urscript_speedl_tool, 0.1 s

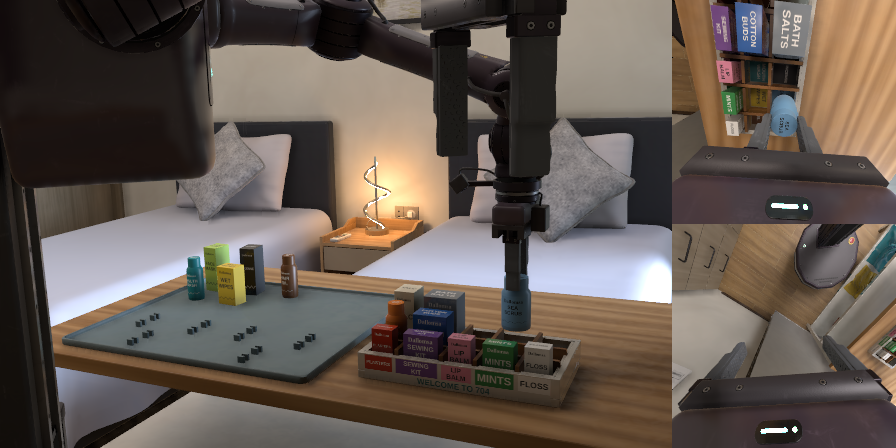R 91 45 471, 0 100 0, -20 0 98, 110. L 261 308 1111, 0 100 1, 45 -1 89, 35. Base. Camera 448, -1 19 98, 100 4 0

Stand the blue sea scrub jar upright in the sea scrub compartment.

speedl(in_tool([0.000, 0.000, 0.000, 0.00, 0.00, 0.00]), a=5) # right
rq_move(0) # right
speedl(in_tool([-0.005, -0.004, 0.045, 0.00, 0.00, 0.00]), a=5) # left
rq_move(180) # left
set_base([0.000, 0.000, 0.00])
